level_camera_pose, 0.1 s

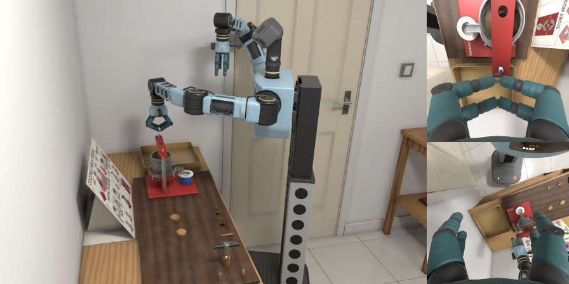R 45 441 1840, 0 100 0, -13 0 -99, 112, tips 19 -66 131, 19 66 131, -19 66 131, -19 -66 131. L -247 715 1756, 0 100 0, -97 0 -23, 5, tips 19 9 110, 19 -11 109, -19 -7 108, -19 7 108. Base. Camera 967, 0 40 92, 100 -1 0
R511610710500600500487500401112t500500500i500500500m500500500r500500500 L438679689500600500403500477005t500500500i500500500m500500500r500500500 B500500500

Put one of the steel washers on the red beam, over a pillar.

L438680688500600500403500477000t500497498i500504497m500500499r500499499
